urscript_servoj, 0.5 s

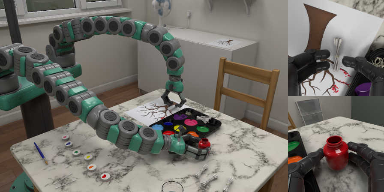R joints -6 35 8 2 93 16 -10, 1044 -96 770, 75 61 -24, 61 -79 -7, 41, tips 0 -29 145, 12 28 147, -12 30 147. L joints -16 25 10 7 -5 26 171, 810 187 760, 0 0 -100, 99 -13 0, 20, tips 0 19 129, 12 -18 131, -12 -18 131. Camera 1228 -961 1389, -41 80 -43, 89 46 0
servoj([-0.1070, 0.6034, 0.1423, 0.0305, 1.6210, 0.2797, -0.1831]) # right
rq_move(172) # right
set_thumb([0.000, -0.029, 0.145]) # right
set_index([0.012, 0.028, 0.147]) # right
set_middle([-0.012, 0.030, 0.147]) # right
servoj([-0.2815, 0.4314, 0.1730, 0.1135, -0.0923, 0.4589, 2.9770]) # left
rq_move(215) # left
set_thumb([0.000, 0.019, 0.129]) # left
set_index([0.012, -0.018, 0.131]) # left
set_middle([-0.012, -0.018, 0.131]) # left

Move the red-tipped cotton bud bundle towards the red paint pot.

servoj([-0.1058, 0.6038, 0.1417, 0.0299, 1.6203, 0.2797, -0.1816]) # right
rq_move(202) # right
set_thumb([0.000, -0.022, 0.144]) # right
set_index([0.012, 0.024, 0.146]) # right
set_middle([-0.012, 0.024, 0.146]) # right
servoj([-0.2831, 0.4401, 0.1746, 0.1151, -0.0845, 0.4481, 2.9685]) # left
set_index([0.012, -0.018, 0.130]) # left
set_middle([-0.012, -0.018, 0.130]) # left
